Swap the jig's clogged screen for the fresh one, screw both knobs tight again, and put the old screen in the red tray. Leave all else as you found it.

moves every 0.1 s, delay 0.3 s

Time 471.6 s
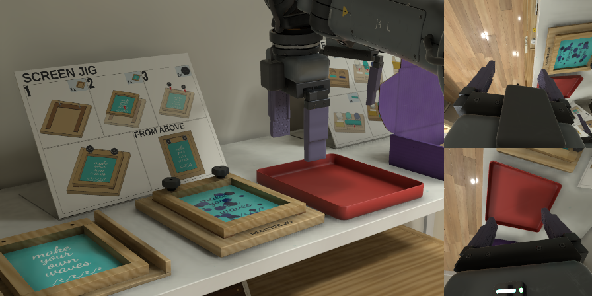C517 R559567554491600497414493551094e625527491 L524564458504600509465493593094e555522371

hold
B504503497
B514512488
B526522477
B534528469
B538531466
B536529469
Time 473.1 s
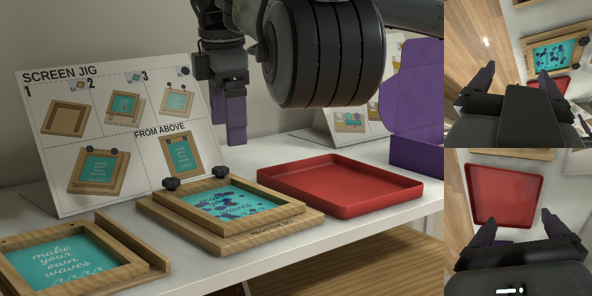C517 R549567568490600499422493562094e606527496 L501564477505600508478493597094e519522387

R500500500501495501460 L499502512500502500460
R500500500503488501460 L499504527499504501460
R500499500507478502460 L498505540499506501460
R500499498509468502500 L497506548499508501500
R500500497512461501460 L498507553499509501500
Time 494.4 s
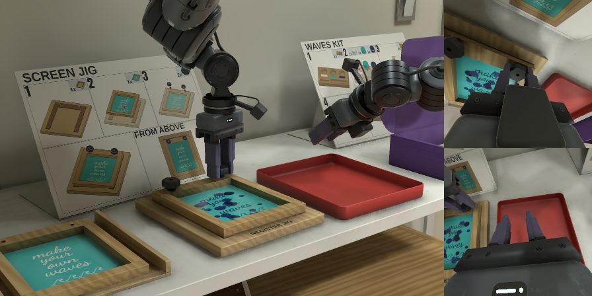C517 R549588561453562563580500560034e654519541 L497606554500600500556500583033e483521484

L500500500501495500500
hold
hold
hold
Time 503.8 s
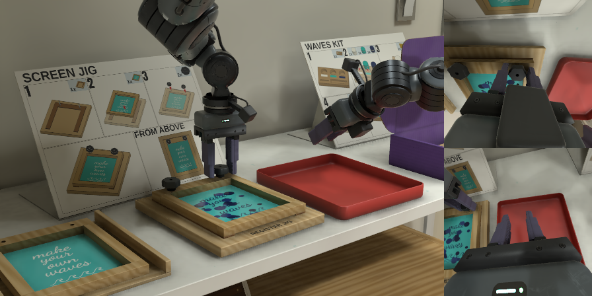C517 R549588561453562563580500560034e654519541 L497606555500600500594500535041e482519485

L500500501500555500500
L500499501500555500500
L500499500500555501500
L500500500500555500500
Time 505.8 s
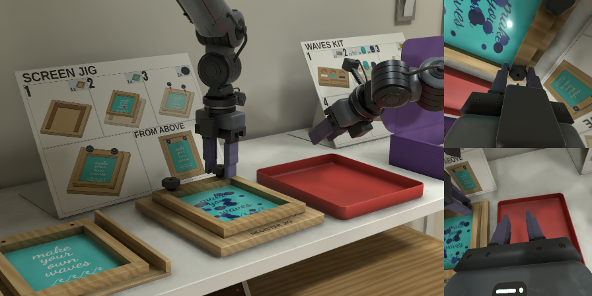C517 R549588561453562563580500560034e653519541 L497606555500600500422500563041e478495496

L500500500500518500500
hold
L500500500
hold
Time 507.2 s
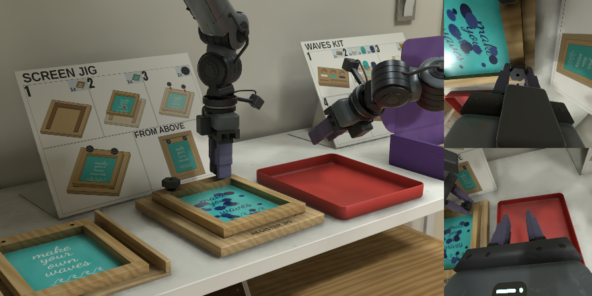C517 R549588561453562563580500560034e654519541 L497605555500600500465500594034e479492497

L500500500501445500500
L500500500501445500500
L500500500500445500500
L501500500500445500500
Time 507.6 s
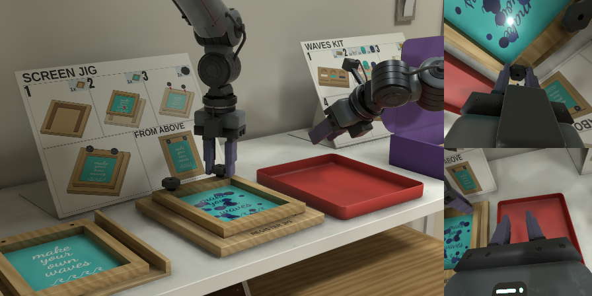C517 R549588561453562563580500560034e654519541 L497605555500600500404500527034e478499495

L501500500500445500500
L501500500500444500500
L501500500500445500500
L501500500500445500500
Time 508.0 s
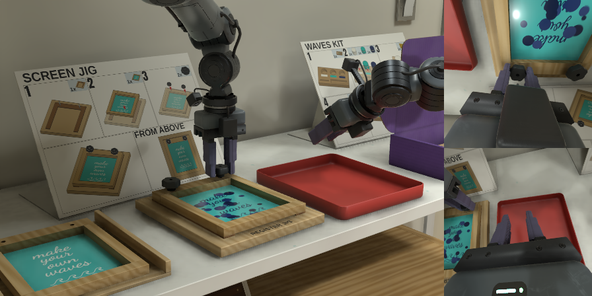C517 R549588561453562563580500560034e654519541 L497605555500600500416500445034e477504492

L501500500500445500500
L501500500500445500500
L501500500500445500500
L501500501501445500500
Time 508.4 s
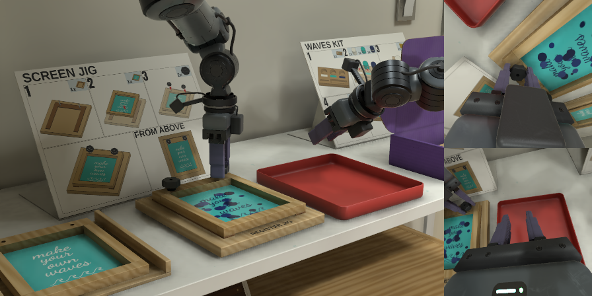C517 R549588561453562563580500560034e653519541 L497605555500600500476500403034e478509490

L501500501501445500500
L501500501500445500500
L501500501500445500500
L500500501501445500500e501507496
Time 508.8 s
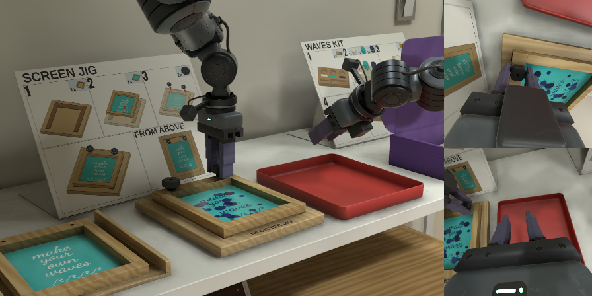C517 R549588561453562563580500560034e654519541 L497605554500600500558500419034e480514487

L500500501501445500500
L500500501500445500500
L500500500500445500500
L500500500501445500500
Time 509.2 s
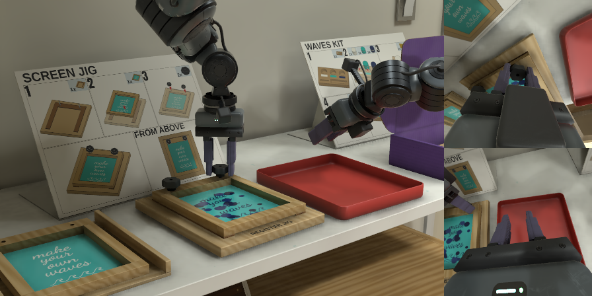C517 R549588561453562563580500560034e653519541 L497605554500600500600500501034e481517486

L500500500501446501500
L500499500500455500500
L500498501500468500500
L500497500500482500500
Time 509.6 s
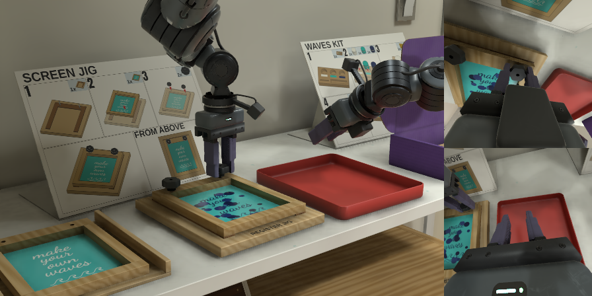C517 R549588561453562563580500560034e654519541 L497605555500600500573500569034e483521483

L500495500e503505498
L499495500e504504498
L500497500e503503499
Le503502499
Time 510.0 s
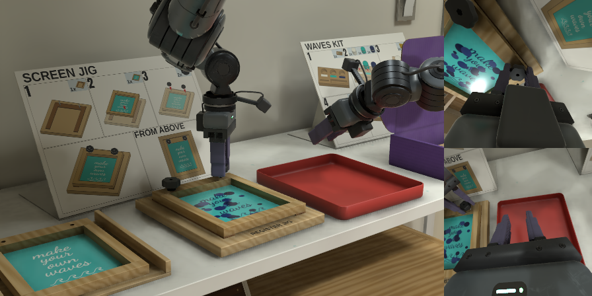C517 R549588561453562563580500560034e654519541 L497605555500600500520500598034e485524482

hold
L500499500
hold
hold
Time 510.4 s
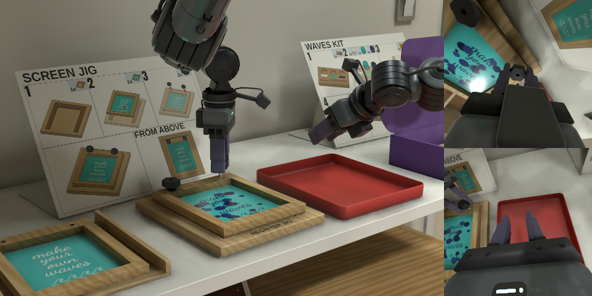C517 R549588561453562563580500560034e654519541 L497603555500600500519500598034e487526481

hold
L500497500500510500500e503503499
L500494500500522500500
L501494500500530500500
L499495500500535500500
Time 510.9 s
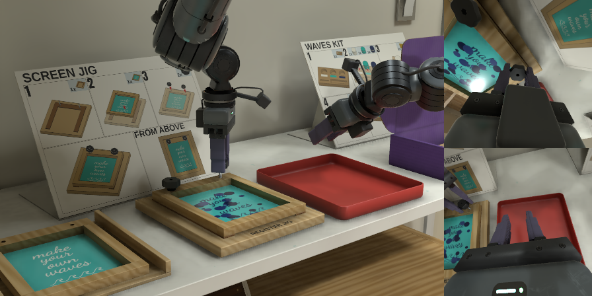C517 R549588561453562563580500560034e653519541 L497603555500600500519500598034e487526481

L500496500500538500500
L500496500499538500500
L500496500499538500500
L498495500500536500500e490491503
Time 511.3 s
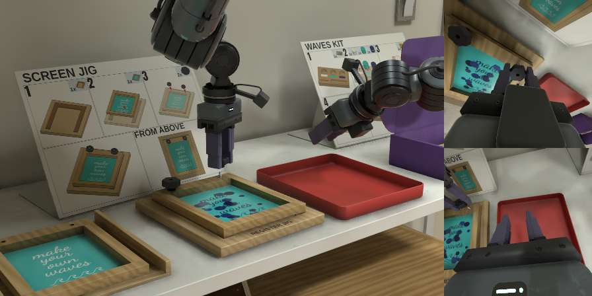C517 R549588561453562563580500560034e654519541 L497600555500600500559500581034e486525482

L495497494501528500500e479487500
L491499487500519500500e475488495
L489500484499516500500e477492492
L490501485499515499500e480495491
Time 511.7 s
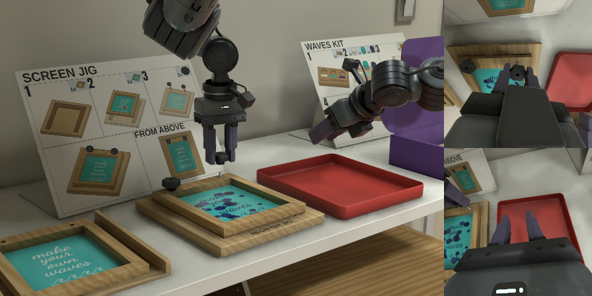C517 R549588561453562563580500560034e654519541 L497598555500600500594500535034e482521483

L487501481499517500500e477496486
L478500470500524500500e464492476
L471501459500530500500e454486468
L468502455500532500500e454480466
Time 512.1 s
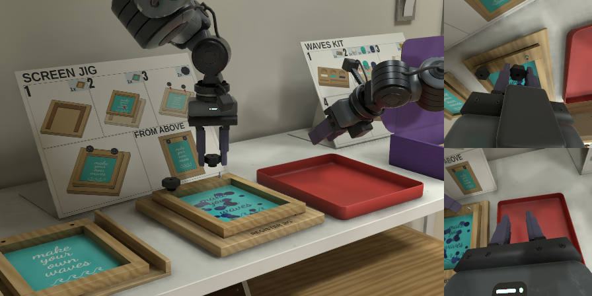C517 R549588561453562563580500560034e654519541 L493598548500600500600500508034e472517480

L469502456499532499500e458474467
L469502456499532499500e463470468
L470503458500530500500e470476467
L473507462500527500500e478487467
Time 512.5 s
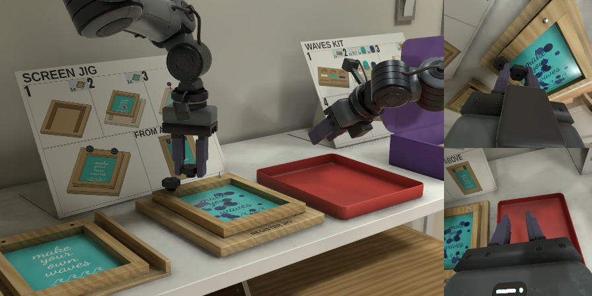C517 R549588561453562563580500560034e654519541 L481599532499600501594501465034e454511467

L480514471499521499500
L488523484500512500500
L495528494500505500500
L499526498500502500500
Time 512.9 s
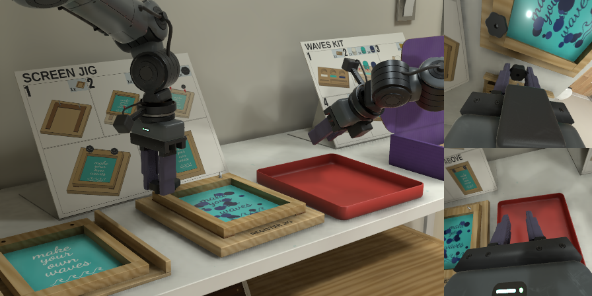C517 R549588561453562563580500560034e654519541 L468601513500600500568500427034e440501453

L499520500
L500514500
L500510500500500500516
hold
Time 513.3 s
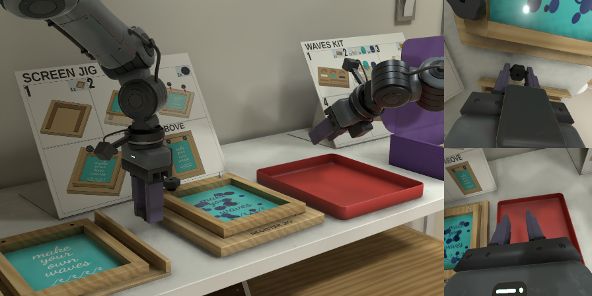C517 R549588561453562563580500560034e654519541 L465611509500600499559499419034e441505450

hold
hold
hold
hold
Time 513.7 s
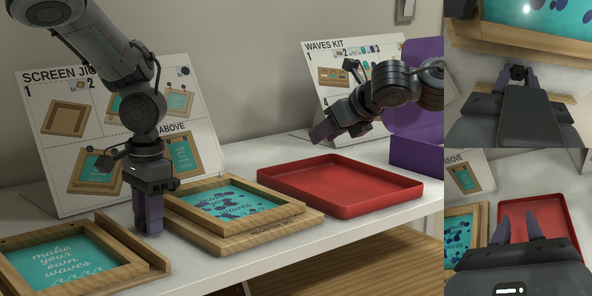C517 R549588561453562563580500560034e654519541 L465616509500600499559499419034e442507451

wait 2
L500487500
L500474500500501500500
L499467502500507500500
L501466504500516500500
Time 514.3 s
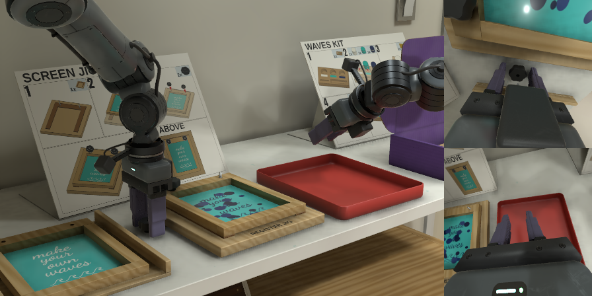C517 R549588561453562563580500560034e654519541 L465616509500600500559500419050e442507451

L503476509500532500500
L504489512500547500500
L505495513500553500500
L504496513500554500500
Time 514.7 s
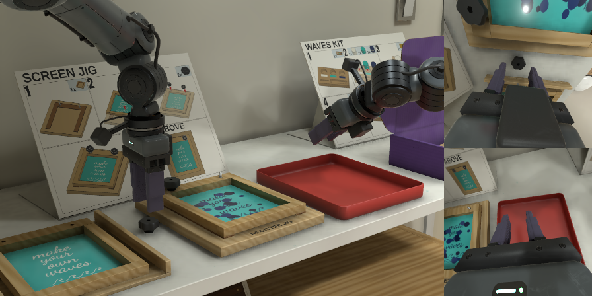C517 R549588561453562563580500560034e654519541 L465603510500600500548500412050e439501449

L504495513499554500500
L504495513500554500500
L504495513500555500500e504487517
L504496513500555500500e505485518
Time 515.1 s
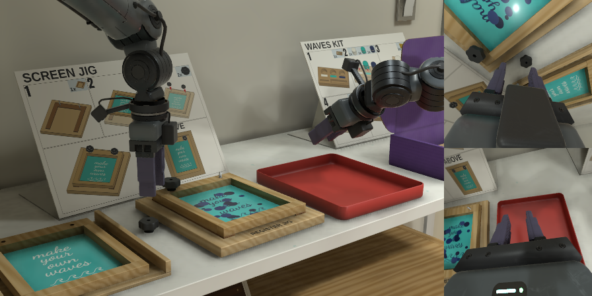C517 R549588561453562563580500560034e654519541 L467599515500600500473500404050e440497455

L504495514500554500500
L504495513500554500500
L504496513500554500500
L504496513500554500500
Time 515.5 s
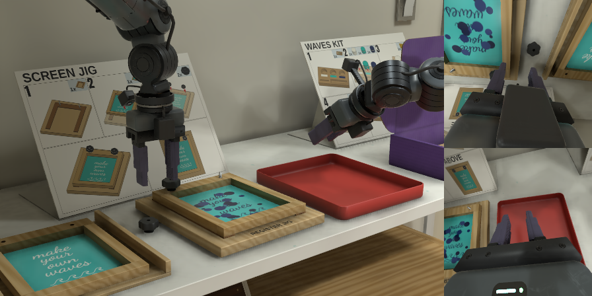C517 R549588561453562563580500560034e654519541 L468597521500600500410500457050e442492463

L504495513500554500500
L504495513500554500500
L504495513500554500500e510483518
L504495513500552500500
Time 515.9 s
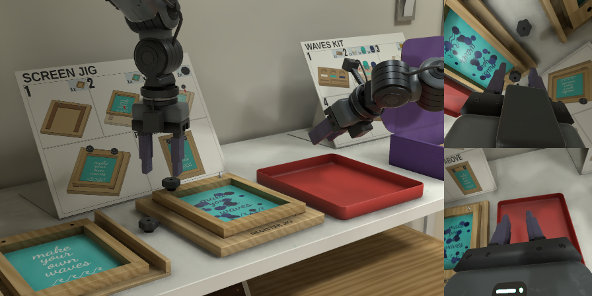C517 R549588561453562563580500560034e653519541 L470595527500600500408500538050e445486470

L503496512500548500500
L503498510499542500500
L502503508499533500500
L502508506500524500500
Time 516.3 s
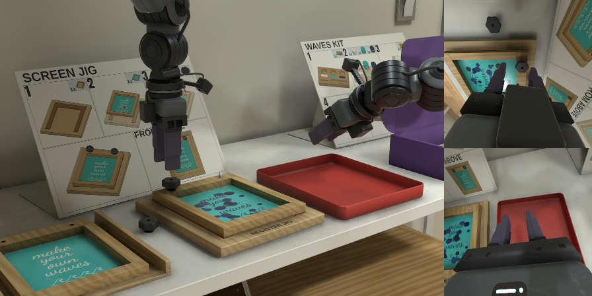C517 R549588561453562563580500560034e654519541 L472593533500600500466500594050e449479478

L501512502500513500500
L500513500500505500500
L500508500
L500503500
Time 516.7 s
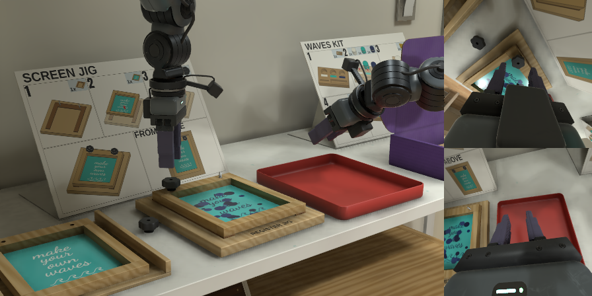C517 R549588561453562563580500560034e654519541 L473594537500600500518500598050e454477483

hold
hold
hold
L500503500500505500500
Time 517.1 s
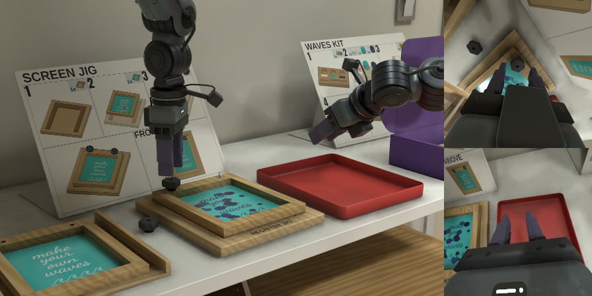C517 R549588561453562563580500560034e654519541 L473598537500600500523500597050e455479484

L500507500500511500500
L500509500500513499500
L500509500501514499500
L500510499501512500500e506498506
L500510500500508500500e510495509
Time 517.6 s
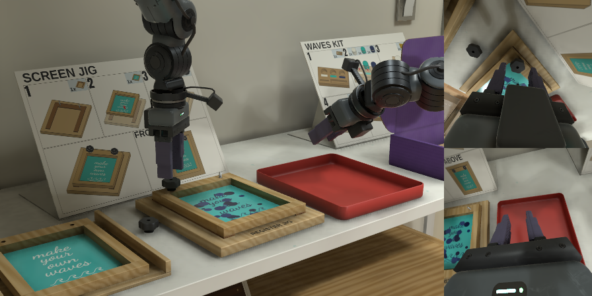C517 R549588561453562563580500560034e654519541 L473599537500600500528500596050e456480484

L499509501500504500500
L500509500
L500506499
hold
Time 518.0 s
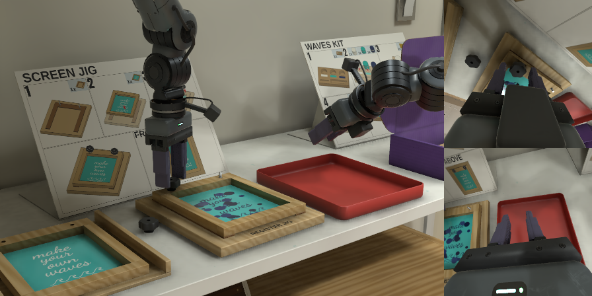C517 R549588561453562563580500560034e654519541 L473604537500600500547500588050e458479487

hold
L500500500500500500460
L500500500500500500460
L500500500500500500460
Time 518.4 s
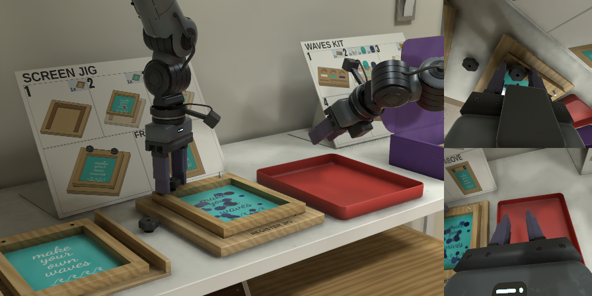C517 R549588561453562563580500560034e654519541 L473606537500600500547500588050e459481488

hold
L500500500500500500465
hold
hold
hold
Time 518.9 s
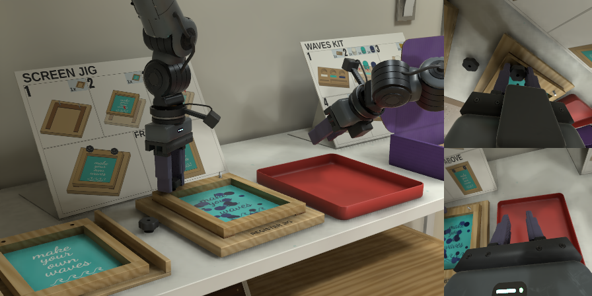C517 R549588561453562563580500560034e654519541 L473606537500600500547500588034e459481488

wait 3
L500500500500487500500
L500500500500472500500
L500500500500458500500
L500500500500448500500
L500500500500445500500
L500500501500444500500
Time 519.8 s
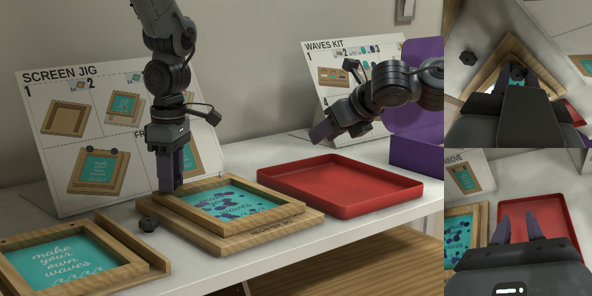C517 R549588561453562563580500560034e654519541 L473606537500600500528500596034e458483486

L500500501500443499500
L500500501500444499500
L500500501500444500500
L500500501500444500500
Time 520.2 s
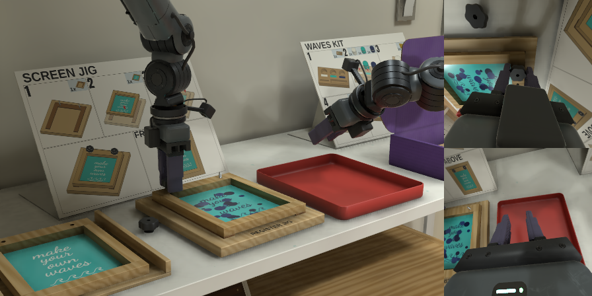C517 R549588561453562563580500560034e654519541 L473606537500600500448500585034e456489482

L500500501500444499500
L500500501500443499500
L500500501500444500500
L500500501500444500500
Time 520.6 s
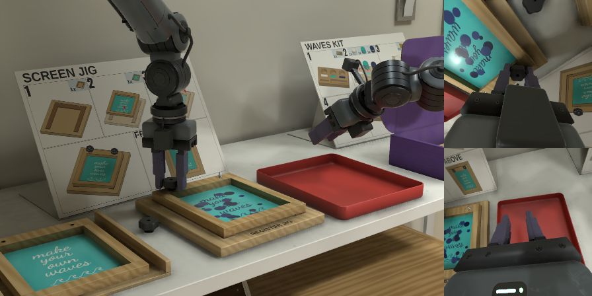C517 R549588561453562563580500560034e654519541 L473606536500600500401500515034e454496478

L500500501500444500500e501510494
L499500501500444500500
L499500501500443500500
L499500500500443500500
